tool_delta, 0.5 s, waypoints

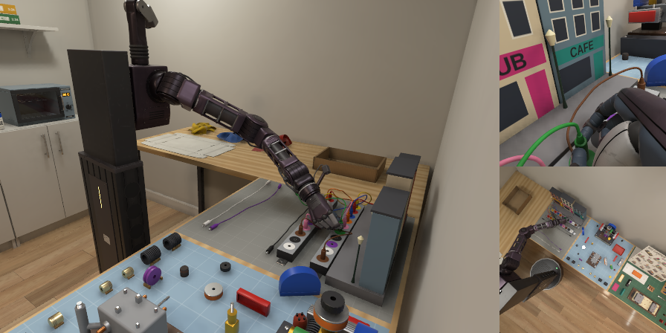R 271 446 739, 72 68 -15, -17 -3 -98, 2, tips 14 29 90, 16 48 93, 6 38 52, -9 36 47, -19 35 42. Base. Camera 490, 1 35 94, 100 -3 0

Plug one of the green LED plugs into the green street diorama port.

R500499500500500500498t502512494i503487492m500500500r500500500l500500500 B500500500
